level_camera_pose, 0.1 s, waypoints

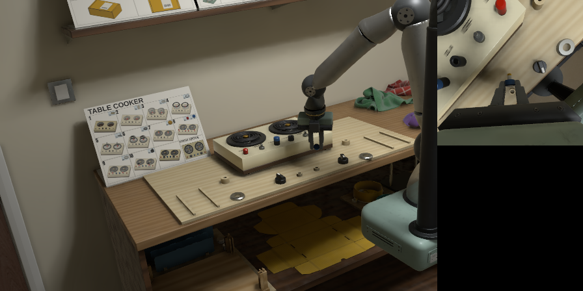R 270 602 1454, 4 98 18, 96 1 -29, 20. Base. Camera 690, -4 36 93, 99 11 0
R568651613504598518596501471020 B500500500

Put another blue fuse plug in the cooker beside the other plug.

R561644621490597476595502469000 B500500499
